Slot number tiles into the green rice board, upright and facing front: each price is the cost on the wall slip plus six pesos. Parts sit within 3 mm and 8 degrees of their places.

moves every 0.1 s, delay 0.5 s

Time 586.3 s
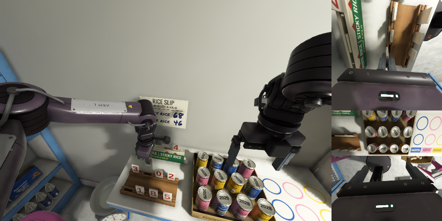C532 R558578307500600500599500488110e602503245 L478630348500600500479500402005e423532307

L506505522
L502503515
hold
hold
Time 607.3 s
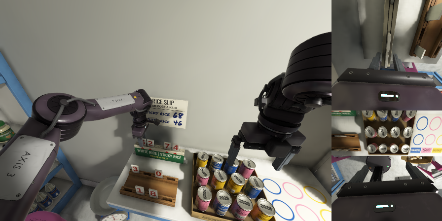C532 R558578307500600500599500488110e602503245 L466631379500600501479501402036e435541312

L497455486
L496459483
L495465482e494477488
L496472482e496478488
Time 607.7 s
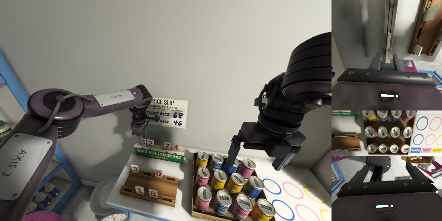C532 R558578307500600500599500488110e602503245 L466626379500600501479501402036e436536311

L496478484e497483490
L497486489e500489494
hold
hold
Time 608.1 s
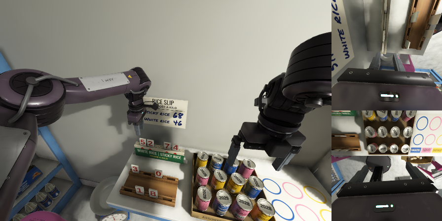C532 R558578307500600500599500488110e602503245 L465604375500600501479501402036e432525306

L500500499
hold
hold
hold
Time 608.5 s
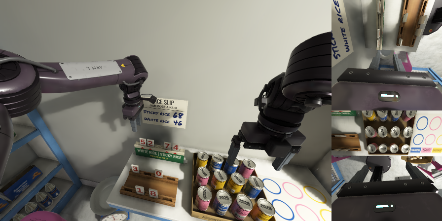C532 R558578307500600500599500488110e602503245 L464595369500600501479501402036e429517301

hold
hold
hold
hold
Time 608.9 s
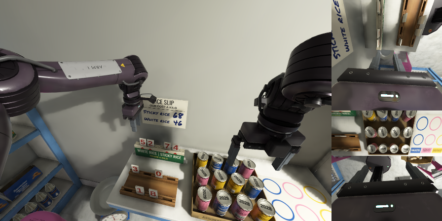C532 R558578307500600500599500488110e602503245 L464595368500600501479501402036e429516300

hold
hold
hold
hold
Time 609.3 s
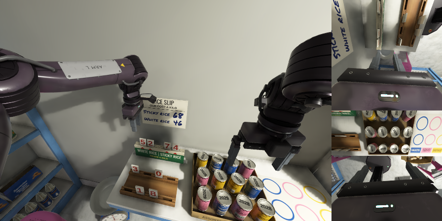C532 R558578307500600500599500488110e602503245 L464594368500600501479501402036e429517301

hold
hold
hold
hold
